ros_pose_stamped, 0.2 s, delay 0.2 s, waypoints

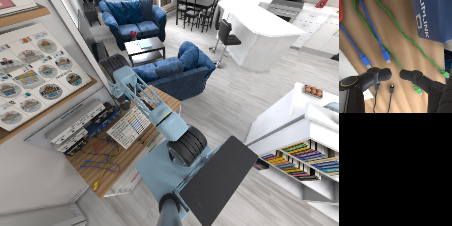R 790 48 879, 2 -6 -100, 99 -15 3, 16, tips 0 -21 158, 30 125 157, 0 19 160, -30 125 157. Base. Camera -7 158 1898, 41 -35 -84, -65 -76 0
pose: {position: {x: 0.7900, y: 0.0480, z: 0.8785}, orientation: {x: 0.759, y: 0.650, z: -0.012, w: 0.028}}
gripper: {position: 0.0162}
thumb: {thumb_x: 0.0000, thumb_y: -0.0207, thumb_z: 0.1576}
index: {index_x: 0.0303, index_y: 0.1250, index_z: 0.1567}
middle: {middle_x: 0.0000, middle_y: 0.0188, middle_z: 0.1601}
ring: {ring_x: -0.0303, ring_y: 0.1248, ring_z: 0.1568}
base: {forward: 0.0000, left: 0.0000, turn_left: 0.000}

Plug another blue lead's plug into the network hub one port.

pose: {position: {x: 0.7618, y: 0.0458, z: 0.8785}, orientation: {x: 0.751, y: 0.660, z: -0.015, w: 0.030}}
gripper: {position: 0.0167}
thumb: {thumb_x: 0.0000, thumb_y: -0.0214, thumb_z: 0.1586}
index: {index_x: 0.0303, index_y: 0.1249, index_z: 0.1568}
middle: {middle_x: 0.0000, middle_y: 0.0192, middle_z: 0.1602}
ring: {ring_x: -0.0303, ring_y: 0.1248, ring_z: 0.1569}
base: {forward: 0.0002, left: 0.0000, turn_left: 0.000}
